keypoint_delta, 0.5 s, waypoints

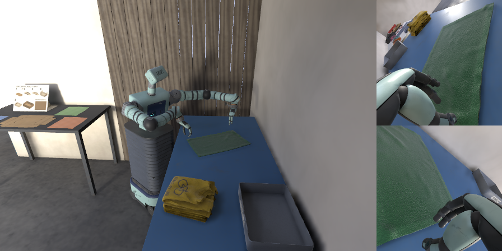R -25 764 1487, -1 100 1, 79 1 -62, 30, tips 13 18 104, 18 61 105, 3 61 105. L 346 751 1678, -1 100 2, 28 -2 96, 42, tips 13 -18 104, 18 -86 105, 3 -57 106. Base. Camera 848, -1 42 91, 100 2 0

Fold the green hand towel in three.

R493500490497500505508499497t500496500i500503500m500503500 L481498490499501504503501493t500503500i500507500m500493499 B500500500
